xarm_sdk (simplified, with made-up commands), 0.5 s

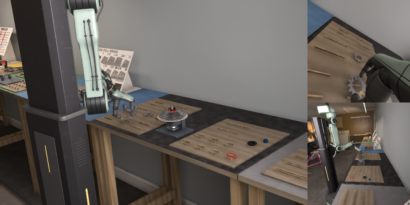R 433 213 29, 0 0 -100, 88 -47 0, 32, tips 20 21 136, 21 91 137, 8 53 79, -13 50 71. Base. Camera -893 -1220 691, 70 65 -29, 66 -75 -8
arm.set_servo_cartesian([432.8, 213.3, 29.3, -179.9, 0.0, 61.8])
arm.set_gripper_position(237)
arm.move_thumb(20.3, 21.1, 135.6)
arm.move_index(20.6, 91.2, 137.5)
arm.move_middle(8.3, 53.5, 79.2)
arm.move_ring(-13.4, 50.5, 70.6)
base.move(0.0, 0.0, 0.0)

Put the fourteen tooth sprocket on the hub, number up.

arm.set_servo_cartesian([433.1, 211.3, 34.2, -179.9, 0.0, 61.8])
arm.set_gripper_position(125)
arm.move_thumb(20.5, 24.5, 135.0)
arm.move_index(21.6, 86.4, 136.5)
arm.move_middle(8.3, 53.6, 75.6)
arm.move_ring(-13.3, 51.1, 68.5)
